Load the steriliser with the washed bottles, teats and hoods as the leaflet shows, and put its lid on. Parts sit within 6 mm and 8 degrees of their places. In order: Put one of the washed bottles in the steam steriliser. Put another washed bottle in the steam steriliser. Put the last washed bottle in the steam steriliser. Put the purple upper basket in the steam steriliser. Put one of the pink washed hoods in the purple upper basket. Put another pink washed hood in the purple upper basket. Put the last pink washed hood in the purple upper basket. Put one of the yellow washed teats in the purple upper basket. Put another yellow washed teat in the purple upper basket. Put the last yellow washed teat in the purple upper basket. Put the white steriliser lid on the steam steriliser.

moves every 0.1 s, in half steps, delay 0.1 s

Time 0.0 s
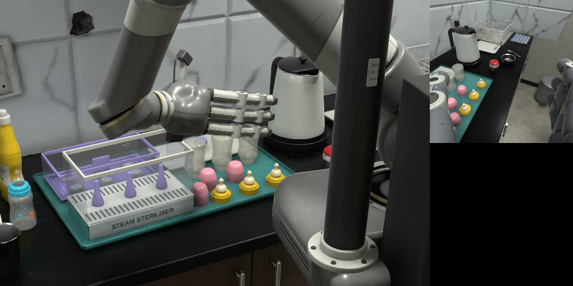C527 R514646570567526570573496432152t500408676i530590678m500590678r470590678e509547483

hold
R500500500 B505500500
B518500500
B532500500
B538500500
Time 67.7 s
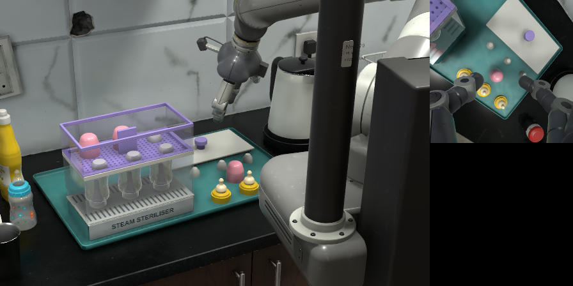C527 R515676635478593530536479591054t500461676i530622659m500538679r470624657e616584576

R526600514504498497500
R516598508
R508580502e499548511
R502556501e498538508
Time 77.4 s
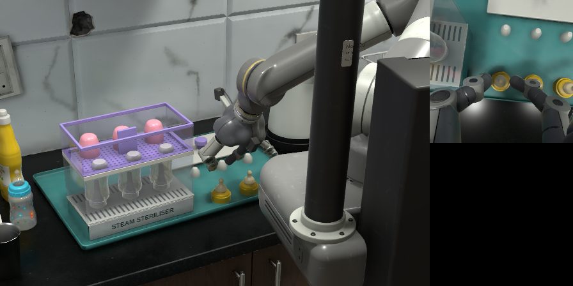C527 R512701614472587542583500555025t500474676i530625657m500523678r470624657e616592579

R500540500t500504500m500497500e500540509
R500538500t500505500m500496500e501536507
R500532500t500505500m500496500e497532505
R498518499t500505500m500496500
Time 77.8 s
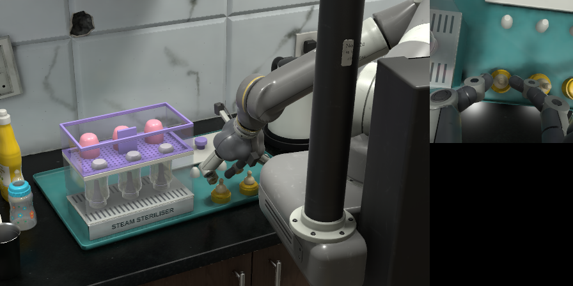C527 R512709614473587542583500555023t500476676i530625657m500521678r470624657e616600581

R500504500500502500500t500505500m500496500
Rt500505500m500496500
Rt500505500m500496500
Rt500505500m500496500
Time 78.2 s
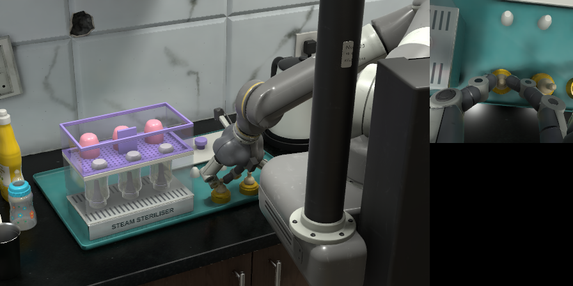C527 R512712614473587542584500555011t500482676i530625657m500516678r470624657e616602581

Rt500501499m500498499
R500496500t500502498i500495504m500496498r500495504
R500478500i500493506r500493506
R500452500t500504499i500493506m500495499r500492506
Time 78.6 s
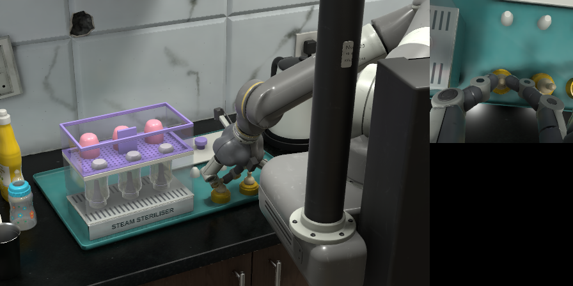C527 R512712614473587542584500554008t500484676i530623658m500515678r470623658e616602581

R499426497i500492506m500495499r500492506e501436485
R496408498e505422478
R496400500i500496503r500496503e502414471
R493398496498498499500i500497502r500497502e497412467
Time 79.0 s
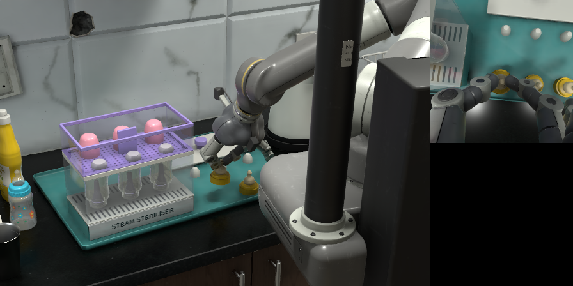C527 R512700614473586542584500554007t500484676i530615665m500515678r470615665e616589578

R488400493e494414465
R483400493498498499500e492422464
R478400490497496501500e490430463
R473402488497496501500e488438464
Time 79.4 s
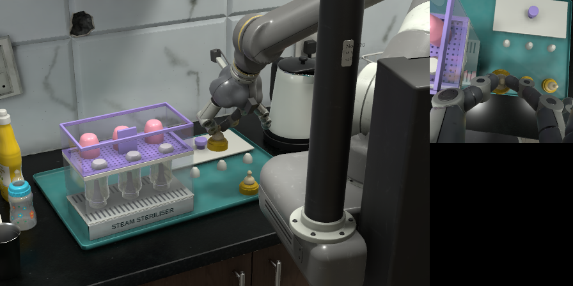C527 R509675613473587541583500555007t500484676i530611667m500515678r470611667e615570570

R459410483498494499500e477448474
R444422477496492498500e465460488
R426444469496492500500e450472505
R416466462496490500500e437486516
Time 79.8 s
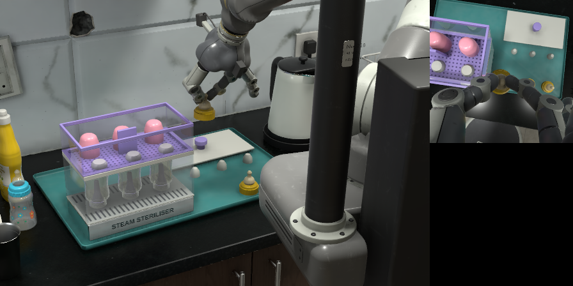C527 R500655608471588539581501559007t500484676i530611667m500515678r470611667e611558564

R409482458495490497500e429494523
R409486458495490497500e423498525
R407488457494488499500e424500523
R410490456496488500500e423504520
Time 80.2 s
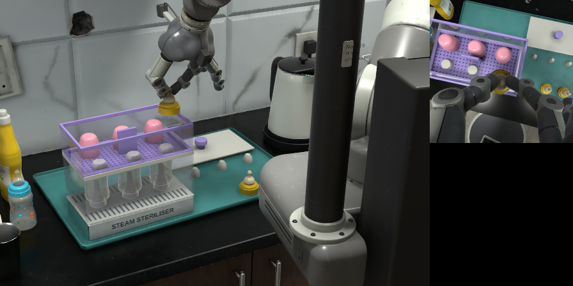C527 R481650599470589533577502564007t500484676i530611667m500515678r470611667e595556569

R410490456496488498500e421508517
R409492458496488498500e419512516
R411496459496490500500e420514514
R419502461496492500500e425518512
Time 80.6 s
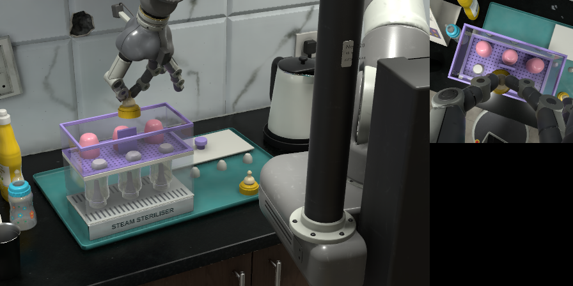C527 R463648591469591528571503570007t500484676i530611667m500515678r470611667e577557573

R443514472496492498500e442520510
R464520483
R485514494
hold
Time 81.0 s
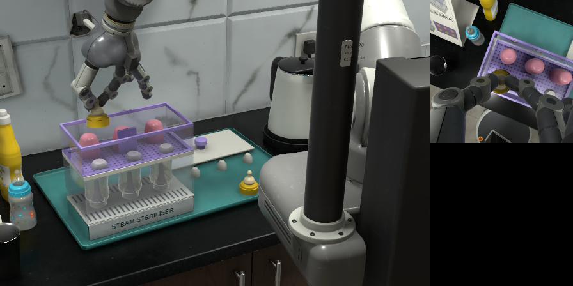C527 R447650583469592523567504574007t500484676i530611667m500515678r470611667e564561575

hold
hold
R503522499500500504500
R504546500500500509500
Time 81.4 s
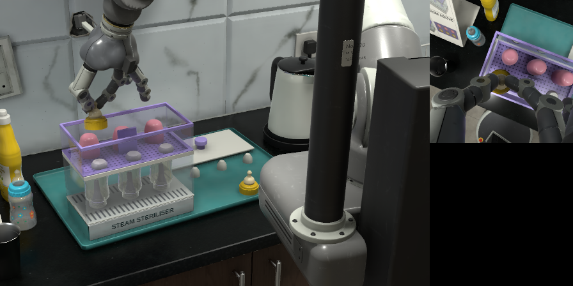C527 R447651583469592523567504574007t500484676i530611667m500515678r470611667e563561575

R508562502502500510500e512530520
R506566501500500509500e508534520
R503556499e500528516
R503542499501500503500e496522512
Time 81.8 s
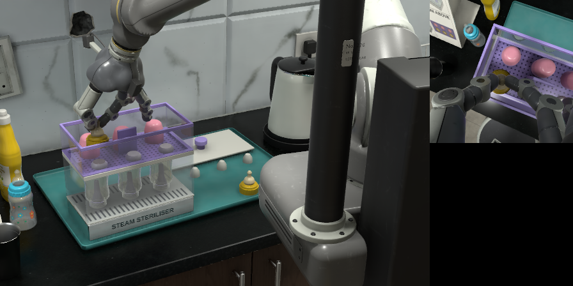C527 R447663583463590523566508574007t500484676i530611667m500515678r470611667e565567579

R501530498e494514508
R501522498e493512505
R500518500e495510504
R502518501e495510504
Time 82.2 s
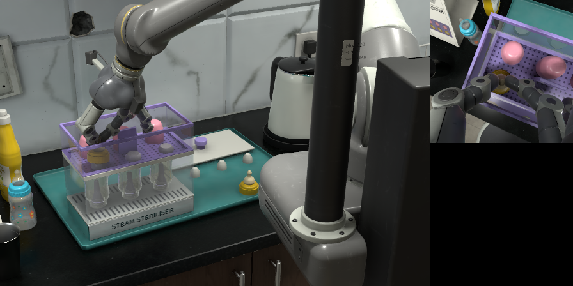C527 R447670583462589523566509574007t500484676i530611667m500515678r470611667e564571581

Re496506503
R501502498
hold
R500500500
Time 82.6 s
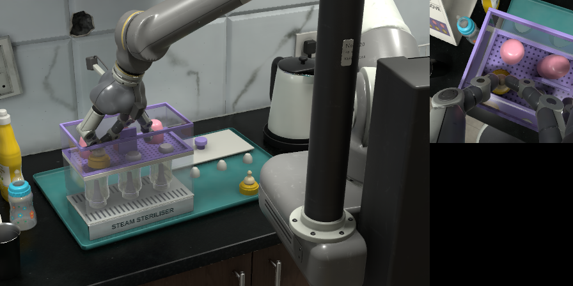C527 R448673583462589524566509574007t500484676i530611667m500515678r470611667e564572581

Rt500502499
R500498500t500501500m500498500
Rt500499500m500501500
R500496500t500498500m500502500
Rt500496500m500503500
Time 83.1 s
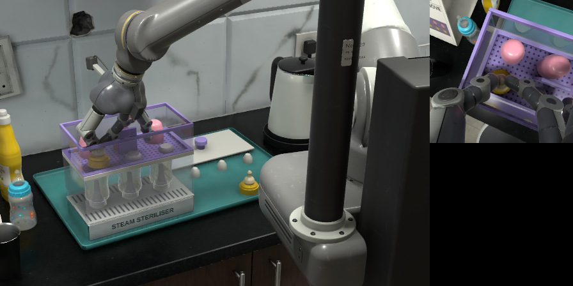C527 R448673583462589524566509574008t500484676i530611667m500515679r470611667e564572581

Rm500503500
Ri500502498m500502500r500502498
Ri500508494r500508495
Ri500510492r500510493
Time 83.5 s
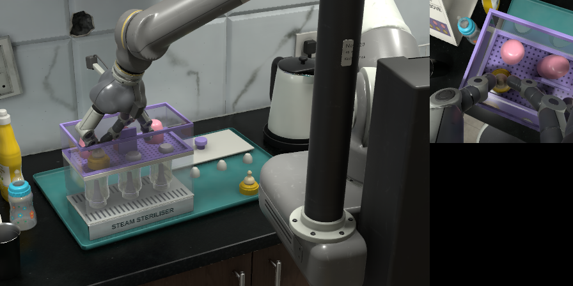C527 R448672583462589524566509574015t500480676i530611667m500519679r470611667e564572581

Ri500509494r500508494
R500496500i500506495r500504496
R500480500i500503497r500505496
R502460501i500502498
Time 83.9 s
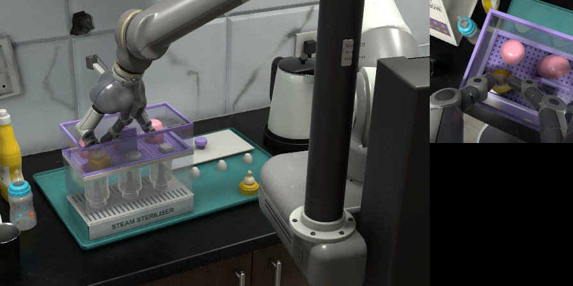C527 R447672583462589524566509574016t500480676i530622659m500519679r470620661e564571581

R513444505501502498500e522470484
R527438512503502499500r500504496e536468483
R554452526504504500500e560466482
R580472541504506500500t500497500m500502500e577470482
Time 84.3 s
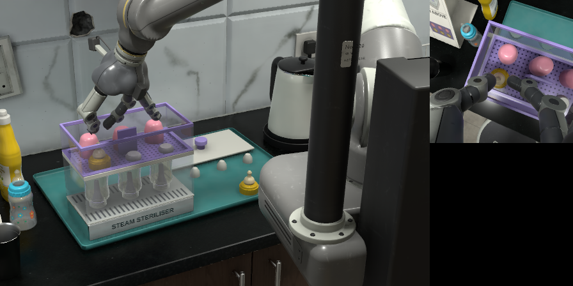C527 R449663584462589525567508574016t500480676i530624657m500519679r470622659e569565578

R595488546506508501500t500494500m500505500r500504496e586480483
R597498547507508499500r500503497e585486482
R595504546507506499500e581492480
R594508548507506499500e579496479
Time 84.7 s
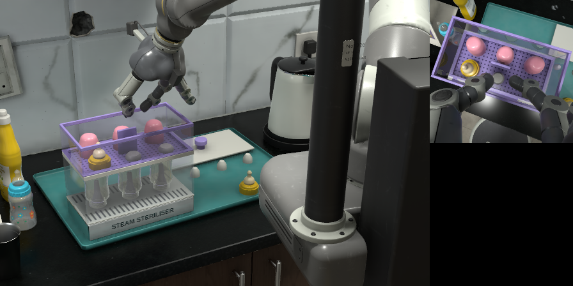C527 R467657593463588531571505571022t500476676i530624657m500522679r470621660e587560574

R595510546507508499500e576500477
R594512545507508499500r500503497e572502475
R594516545507508499500e570506474
R594520545508508498500e570512476
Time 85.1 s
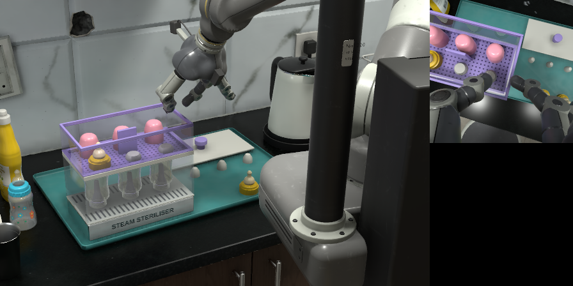C527 R488659603465586537574501567026t500474676i530624657m500524679r470621661e605560569

R592528544507508499500r500503497e567520477
R587538544505506498500e562528481
R582552542505506498500r500503497e555538491
R575564538507506499500r500506494e550550500
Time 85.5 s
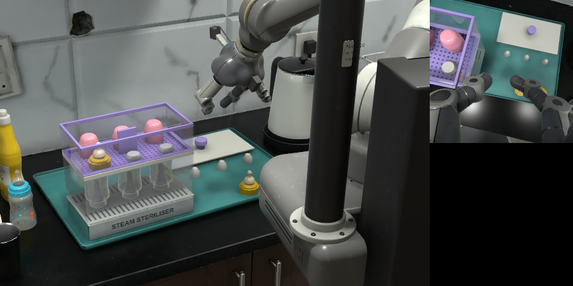C527 R511665615468584544578497563026t500474676i530624657m500524679r470618662e620565564

R564578529505506498500e543564509
R550588522505506498500e536580517
R534594516e527586521
R521594511e517586523
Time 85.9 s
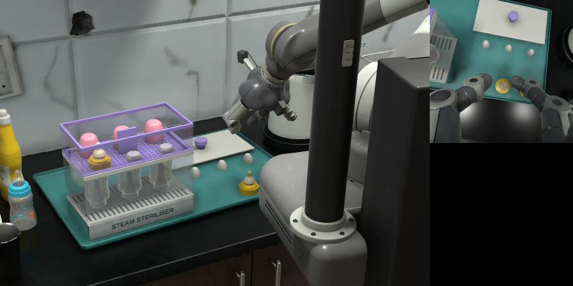C527 R525682622470582549580494559026t500474676i530624657m500524679r470619662e630579565

R512578507e510574519
R504556500
R501530498
hold
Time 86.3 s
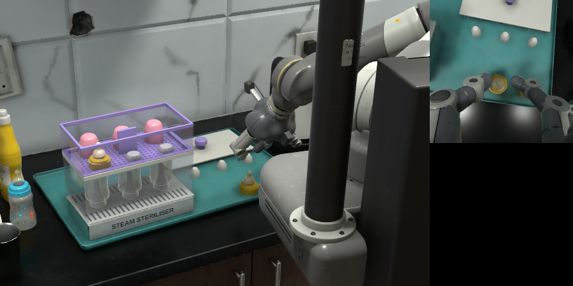C527 R529699624471582549580493559026t500474676i530624657m500524679r470619662e633594569

hold
hold
hold
R500516500
R500534500
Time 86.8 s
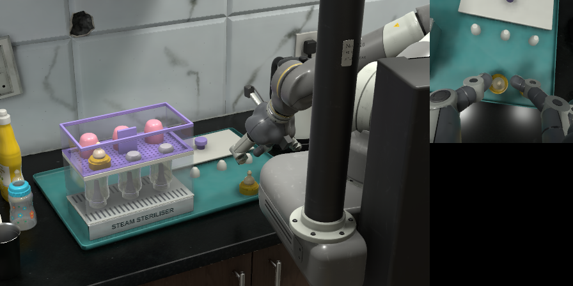C527 R529700624471582549581493559026t500474676i530624657m500524679r470619662e633595569

R499540502e503546506
R500540500t500505500m500494500e504548505
R501538498t500506500e503542504
R498532499502500501500t500506500m500493500e500530504
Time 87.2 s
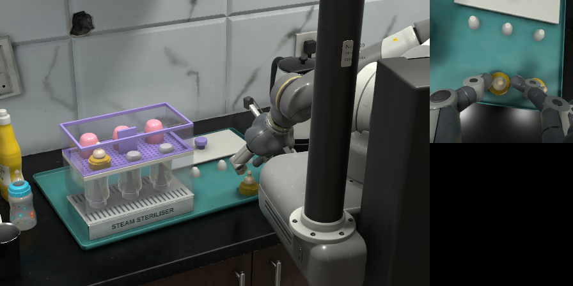C527 R529708624471582549581493559024t500475676i530624657m500523679r470619662e633604571

R498518499t500506499m500493499e498514504
R500506500t500506500m500493500e500508500
Rt500505500m500494500
Rt500501500m500498499
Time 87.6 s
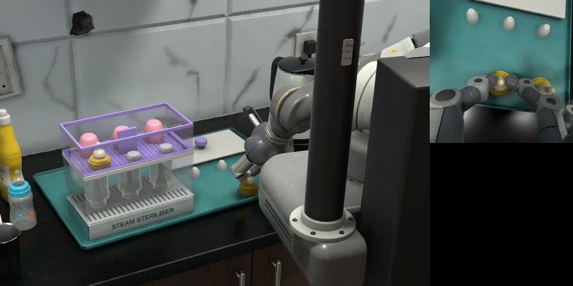C527 R529713624471582550580493559009t500482676i530624657m500514678r470619662e633608571

Rt500502499i500497503m500494497r500504497
Ri500495505r500501499
R500496500t500504499i500493506m500494498r500499500
R500474500i500493505r500497502
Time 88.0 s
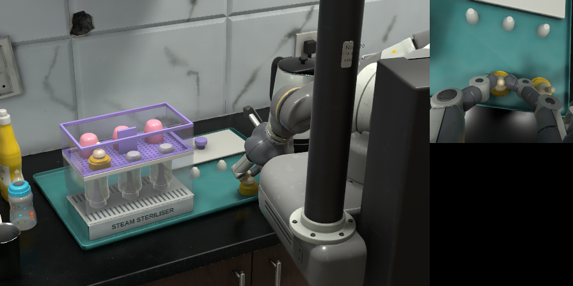C527 R529713624471582550581493559007t500482676i530622659m500513678r470621661e633608571

R498448499i500496503r500494504
R497424496t500504498i500495504r500493505e497430489
R493406496498502499500e491418486
R486398492e479402484
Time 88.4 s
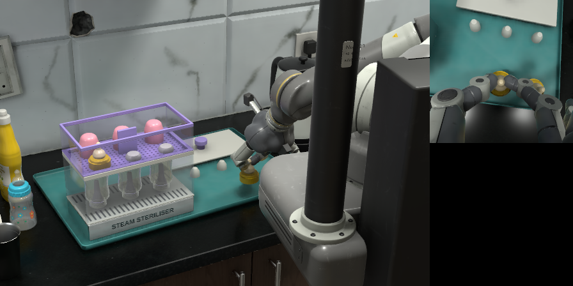C527 R528702623471581550581493559007t500483676i530615665m500513678r470614665e633598570

R476398490499504497500i500499500r500498501e472400485
R466400487499506497500e462408486
R458402482498506499500i500499500r500499501e453410486
R449410477498508499500e442414490
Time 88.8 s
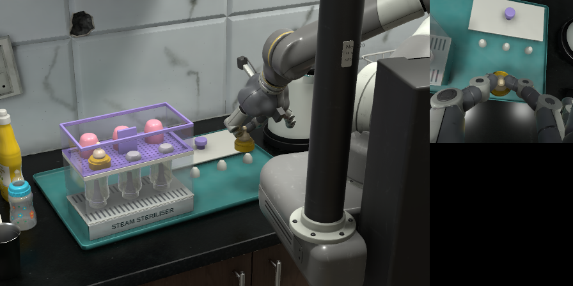C527 R524680621473582550583493556007t500483676i530612667m500513678r470610667e627577566

R440418472499510497500e430420492
R429426467497512496500e417426494
R421434465497514496500e406434498
R414444461497514496500e398442500
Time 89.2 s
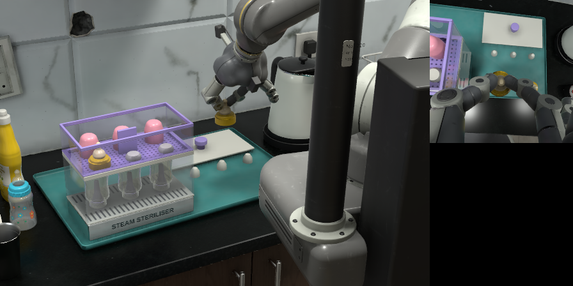C527 R511662615478583551587492549007t500483676i530611667m500513678r470610668e613559564

R411454459496516495500e392452499
R407462457496516495500e388462497
R405466456497516496500e389470495
R406472455496516498500e389480495
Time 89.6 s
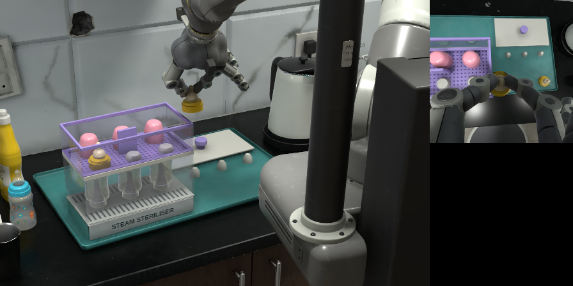C527 R492651606487585551592491539007t500483676i530611667m500513678r470610668e589548564

R406478455495516497500e392490494
R407490457495516497500e391502496
R414502461497514496500e398512500
R442520473499510497500e425520505
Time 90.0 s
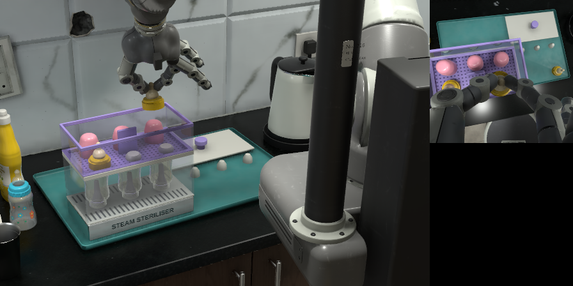C527 R474647597494587550595490529007t500483676i530611667m500513678r470610668e565546563

R470530484
R491522495499502502500
hold
hold
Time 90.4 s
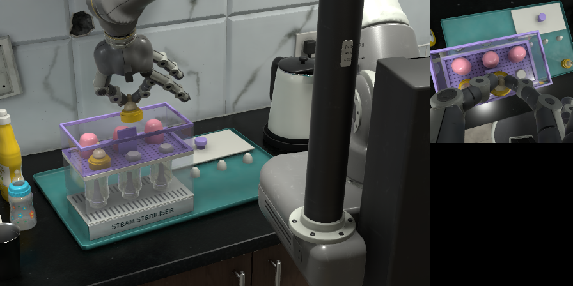C527 R463651592499587549597489522007t500483676i530611667m500513678r470610668e553550564

hold
R500522500
R500546500502498501500
R500562500504498502500e483528518
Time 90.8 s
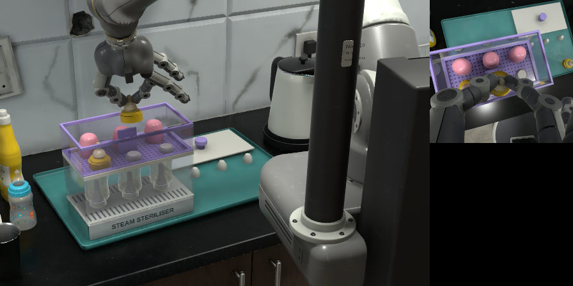C527 R463653592499587549597489522007t500483676i530611667m500513678r470610668e553550564

R501566498504500502500e482532522
R501556498
R502542501
R501530498
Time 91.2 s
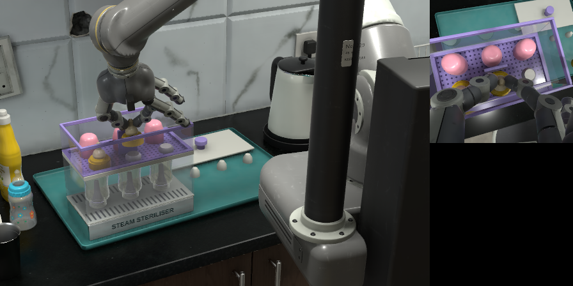C527 R463665592498586551597489522007t500483676i530611667m500513678r470610668e549557568

R501522498
R501518498
R502516501
R502510501
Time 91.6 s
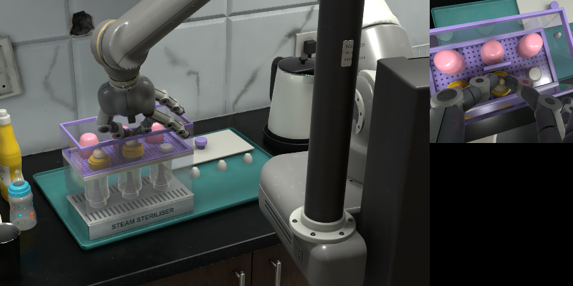C527 R463672592498586551597489522007t500483676i530611667m500513678r470610668e547559570

hold
hold
R500498500t500503499m500495498
Rt500501500m500498500
R500496500t500499500m500501500
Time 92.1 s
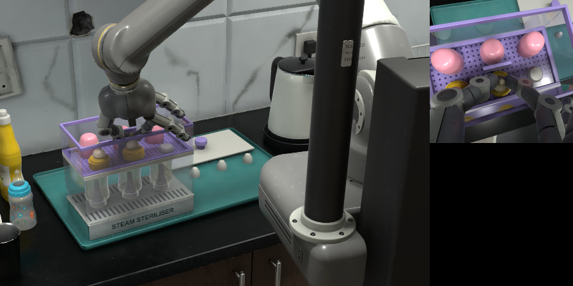C527 R463673592498586551597490522007t500483676i530611667m500513678r470610668e546560570

Rt500498500m500502500
R500498500t500496500m500503500
Rm500503500
Rt500498500i500503498m500504500r500503498
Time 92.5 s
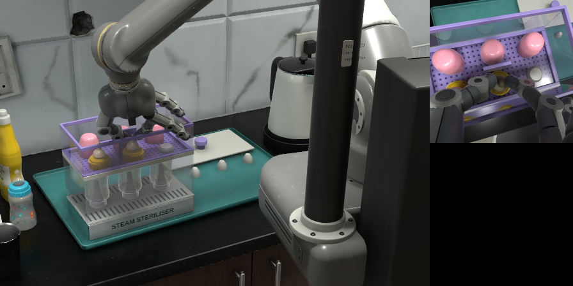C527 R463673592498586551597490522011t500481676i530611667m500515679r470610668e547560570

Ri500508494r500509494
R500496500i500510493m500501500r500511492
R500478500i500509493r500509493e508492498
R502458501i500506495r500505495e518480492
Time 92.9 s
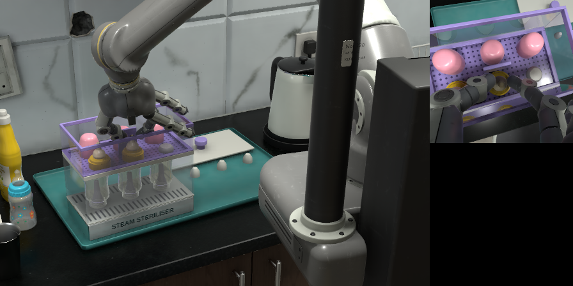C527 R463672592498586551597490522016t500479676i530620661m500519679r470620661e547559570

R512444507e531468485
R527442512r500503497e543464482
R556458527502498501500i500501499e565466489
R582478542t500497500m500503500e584472495
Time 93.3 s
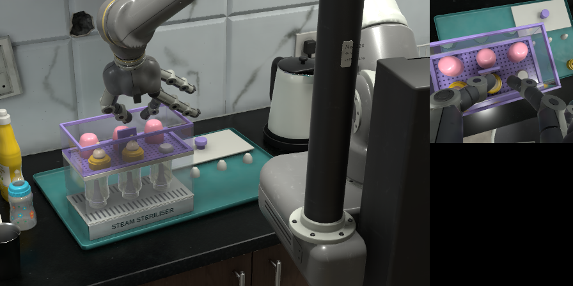C527 R466662593497586551597490522016t500479676i530624658m500518679r470620661e553553567

R594494548502498501500t500495500m500505500e590480496
R594504548504496502500r500505496e590488496
R594510545504496502500e589494495
R594514545502496501500r500503497e587500494
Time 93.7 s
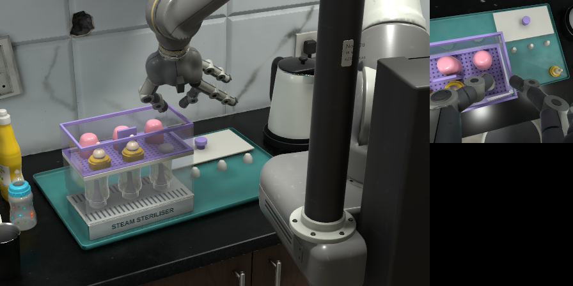C527 R487660604495585553596491525025t500475676i530624657m500523679r470623658e572549566

R595516546502498501500e585504493
R593518547504498502500m500500499e584508491
R591520546504498502500e585512489
R592522544502498501500e583518490
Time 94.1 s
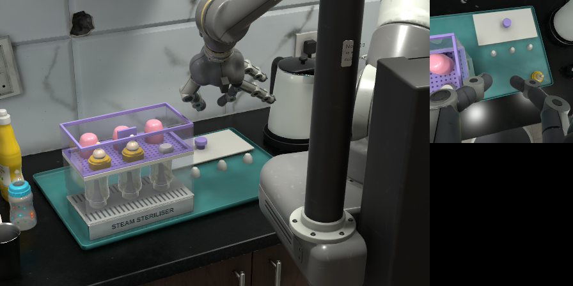C527 R506663614493584554596491527026t500474676i530624657m500523678r470625657e592549564

R592528544502498501500e583524490
R589534545504496502500e580530490
R585544541e574540497
R580554538501498503500e570550501
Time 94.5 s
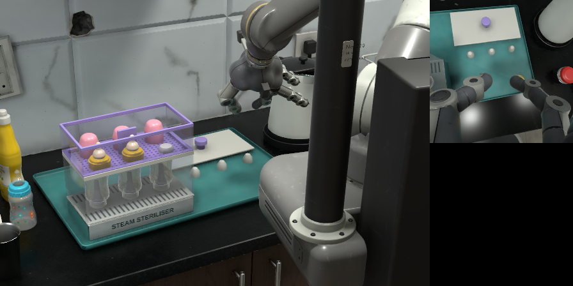C527 R528670625490583555595492530026t500474676i530624657m500523678r470625657e610555562

R570568535503498504500e563564509
R557580528e552574517
R542588520e539580525
R526586514e528584528
